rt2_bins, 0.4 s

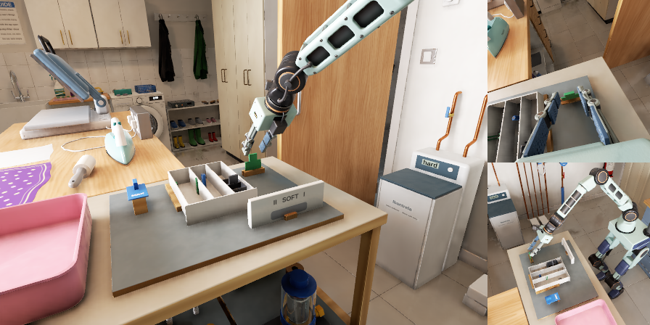R 729 -113 104, 65 -9 -76, -14 -99 0, 44. Base. Camera 94 331 348, 79 -50 -35, -55 -84 -4

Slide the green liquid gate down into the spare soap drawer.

0 137 127 115 128 128 128 174 128 128 128
